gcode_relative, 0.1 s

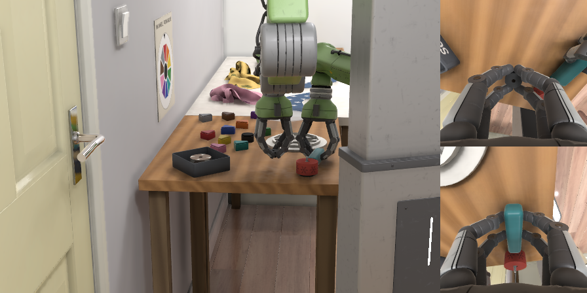R 482 -27 21, -17 11 -98, -55 -84 0, 20, tips 19 -18 146, 18 19 146, -18 19 145, -18 -18 145. L 452 105 50, 0 0 -100, -7 -100 0, 0, tips 18 8 147, 18 -8 147, -18 -8 147, -18 8 147. Base. Camera -1298 652 591, 94 -22 -28, -23 -97 -2

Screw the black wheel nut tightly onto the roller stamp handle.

T1 G91 G1 X0.0 Y0.0 Z0.0 A0.0 B0.0 C0.0 S5.7
T2 G91 G1 X-10.6 Y-10.2 Z5.8 A0.1 B0.1 C0.4 S0.0
T2 M100 (thumb) 0.0 -1.1 -1.0
T2 M100 (index) 0.0 1.6 -1.3
T2 M100 (middle) 0.0 2.0 -1.0
T2 M100 (ring) 0.0 -2.1 -1.1
